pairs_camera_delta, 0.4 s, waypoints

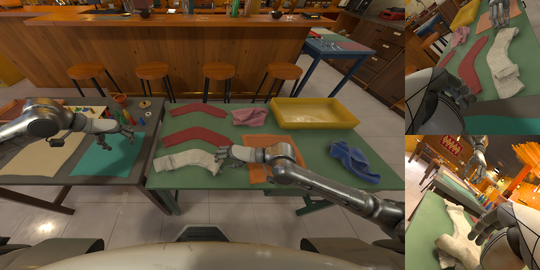R 99 126 608, -41 47 78, -85 -50 -15, 58, tips 13 14 134, 25 88 135, 7 88 135, -12 88 131. L -343 40 563, 0 64 77, -87 38 -32, 69, tips 12 -8 134, 25 -94 135, 7 -93 135, -11 -94 131. Base. Head 0 50. Camera 1397, 0 -64 -77

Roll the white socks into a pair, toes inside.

R: position x=-15 y=-4 z=+1 rotation rx=-3.8 ry=+9.2 rz=-4.6 grip=+9 thumb thumb_x=-1 thumb_y=-4 thumb_z=+0 index index_x=+0 index_y=+3 index_z=+0 middle middle_x=+0 middle_y=+3 middle_z=+0 ring ring_x=+0 ring_y=+3 ring_z=+0 | L: grip=+1 thumb thumb_x=+0 thumb_y=+0 thumb_z=+0 index index_x=+0 index_y=+0 index_z=+0 middle middle_x=+0 middle_y=+0 middle_z=+0 ring ring_x=+0 ring_y=+0 ring_z=+0 | base forward=+0 left=+0 turn_left=+0.0
